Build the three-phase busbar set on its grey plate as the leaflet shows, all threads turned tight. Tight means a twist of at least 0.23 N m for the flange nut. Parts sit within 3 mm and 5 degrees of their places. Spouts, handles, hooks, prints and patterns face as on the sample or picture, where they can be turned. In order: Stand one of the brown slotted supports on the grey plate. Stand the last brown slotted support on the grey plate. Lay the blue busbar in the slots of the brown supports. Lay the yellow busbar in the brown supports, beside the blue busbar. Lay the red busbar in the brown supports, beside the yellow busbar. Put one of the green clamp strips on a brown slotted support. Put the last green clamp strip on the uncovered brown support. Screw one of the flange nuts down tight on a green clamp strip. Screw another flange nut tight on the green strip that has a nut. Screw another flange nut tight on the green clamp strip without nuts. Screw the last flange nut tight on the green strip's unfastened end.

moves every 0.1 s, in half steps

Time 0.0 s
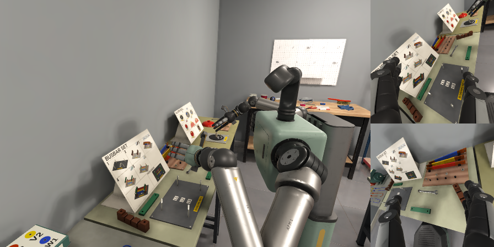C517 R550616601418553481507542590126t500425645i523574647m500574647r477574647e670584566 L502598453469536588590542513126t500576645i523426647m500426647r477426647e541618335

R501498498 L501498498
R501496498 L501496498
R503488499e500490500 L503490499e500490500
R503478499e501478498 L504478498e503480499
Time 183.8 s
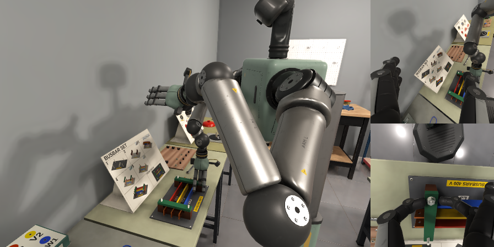C517 R518659498500600494493494400023t500479628i523602630m500520630r477601630e527561572 L485540434460537584588542523126t500576645i523426647m500426647r477426647e537560322

R502498501498394499500
R500500500498392499500e475490488
R500500500497390501500
R500498500497390501500
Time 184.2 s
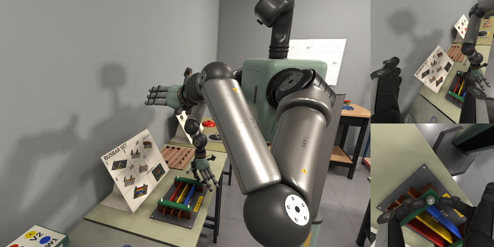C517 R518659499505600495567493426023t500478629i523603629m500519630r477603629e523559570 L485540435460537584588542523126t500576645i523426647m500426647r477426647e537560322

R502498501500394500500e466488478
R503500502500392500500
R502500501497390501500e469486478
R502500501498390499500
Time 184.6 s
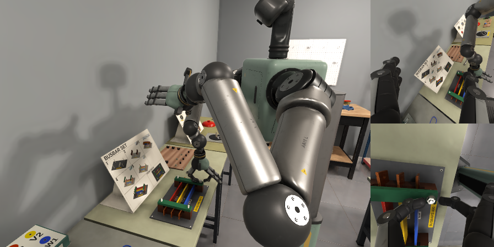C517 R518659499506600500600494498023t500478629i523603629m500519630r477603629e517557566 L485540435460537584588542523126t500576645i523426647m500426647r477426647e537560322

R500498500498392499500
R502498501498392499500t500504500m500496500
R502498501497392501500t500505500m500495500
R502498501497416501500
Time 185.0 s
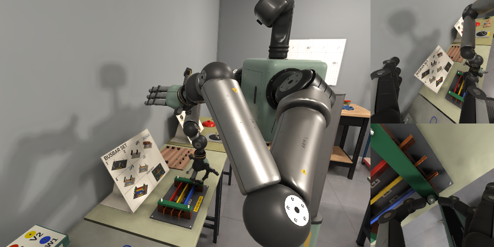C517 R518659499504600504570494571018t500481629i523603629m500517630r477603629e512555562 L485540434460537584588542523126t500576645i523426647m500426647r477426647e537560322

R503500499500442500500t500504500m500495500
R503500499500468500500m500495500
Rt500503500
Rt500503500m500501500
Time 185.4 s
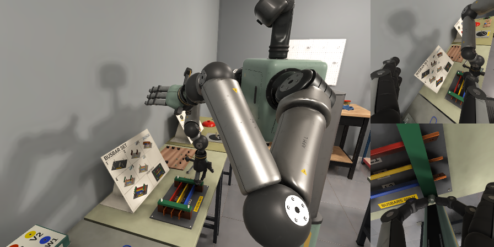C517 R518659499503600505548494588011t500484629i523603629m500513631r477603629e511555561 L485540434460537584588542523126t500576645i523426647m500426647r477426647e537560322

Rt500500499m500498499
Rt500502498i500498501m500493496r500497503
R501500503500512500500t500504497i500495504m500489494r500494505e497494498
R499498502502528501500t500505497i500494505m500488494
R499498502502556501500t500507497i500494505m500488494r500494505
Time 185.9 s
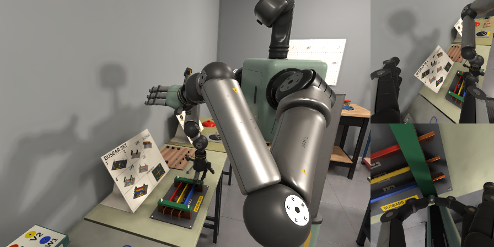C517 R518659499504600505556494582010t500484629i523599632m500512630r477598633e511555561 L485540434460537584588542523126t500576645i523426647m500426647r477426647e537560322

R500500500502586501500t500507496i500494505r500494505
R502500501502606501500i500494505r500493505
R502500501502608501500i500493505r500493505
R502500501502608501500
